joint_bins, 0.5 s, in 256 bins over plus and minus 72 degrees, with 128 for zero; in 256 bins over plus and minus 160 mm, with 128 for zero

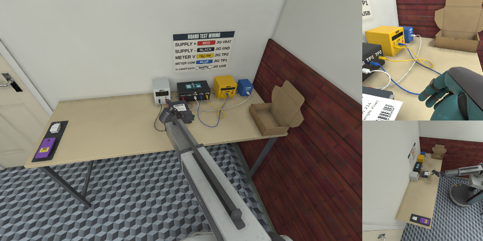R joints -22 80 172 -51 -64 134, 793 151 102, 60 9 -79, 15 -99 0, 53, tips 15 13 122, 21 81 123, 4 80 123, -12 82 120, -28 84 106. Torso joints 688. Base. Head 0 46. Camera 34 172 849, 69 0 -72, 0 -100 0

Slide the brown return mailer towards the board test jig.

128 131 129 132 123 122 138 128 128 128 128 128 128 128 129 128 128 128 128 128 128 128 128 128 128 128 128 128
